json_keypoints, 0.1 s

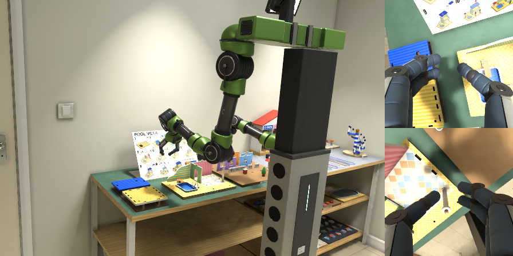R 479 -106 141, -5 -8 -100, -63 -77 9, 26, tips 0 -22 145, 12 21 146, -12 21 146. L 547 259 206, 50 6 -87, -29 -93 -24, 24, tips 0 21 145, 12 -20 146, -12 -19 146. Base. Camera -938 1119 680, 81 -56 -19, -56 -83 5
{"right": {"points": [485.4, -96.7, 260.2, 493.5, -88.6, 138.6, 464.9, -124.0, 142.9], "thumb": [0.0, -21.7, 145.2], "index": [11.5, 21.2, 146.4], "middle": [-11.5, 20.9, 146.4]}, "left": {"points": [488.0, 251.1, 310.0, 541.1, 238.6, 200.9, 553.9, 279.1, 211.2], "thumb": [0.0, 21.2, 145.3], "index": [11.5, -19.7, 146.1], "middle": [-11.5, -19.5, 146.2]}, "base": [0.0, 0.0, 0.000]}

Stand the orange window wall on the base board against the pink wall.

{"right": {"points": [534.1, -154.8, 266.4, 539.4, -152.2, 145.2, 510.8, -174.9, 149.0], "thumb": [0.0, -14.7, 143.2], "index": [11.5, 16.2, 145.4], "middle": [-11.5, 15.9, 145.4]}, "left": {"points": [488.2, 250.9, 309.9, 541.3, 238.2, 200.8, 554.1, 279.1, 211.2], "thumb": [0.0, 21.6, 145.2], "index": [11.5, -19.8, 146.1], "middle": [-11.5, -19.6, 146.2]}}
